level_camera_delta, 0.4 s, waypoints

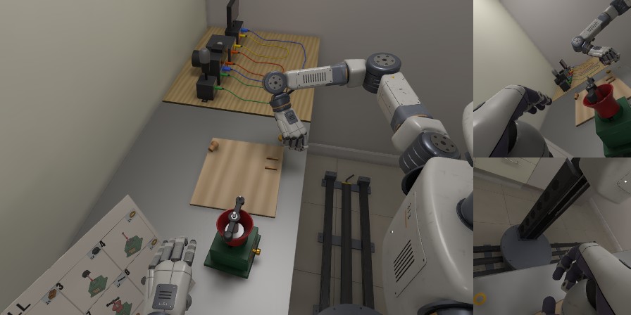R 182 773 792, -1 100 -1, 56 -1 -83, 14, tips 17 27 106, 17 67 107, 6 43 75, -10 41 66, -21 39 60. L -97 632 290, 3 82 57, -5 58 -82, 96, tips 15 12 123, 21 -106 124, 4 -106 125, -13 -107 122, -28 -104 102. Base. Camera 835, 0 72 69, 100 0 0

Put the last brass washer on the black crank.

R533529562501515499501t500500500i500501501m501500500r501499500l500500500 L500499500 B500499500
